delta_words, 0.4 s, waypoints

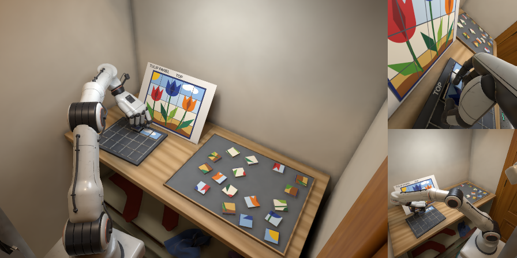R -249 821 1037, 0 100 0, 88 0 -48, 24, tips 24 35 155, 24 98 157, 9 64 89, -15 60 80, -31 60 73. Base. Camera 858, 2 62 78, 100 -4 0

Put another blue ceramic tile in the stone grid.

R right 1 down 1 near 1 tipaway 0 close 15t500507498i501493498m500500500r500500500l501500500 B500500500
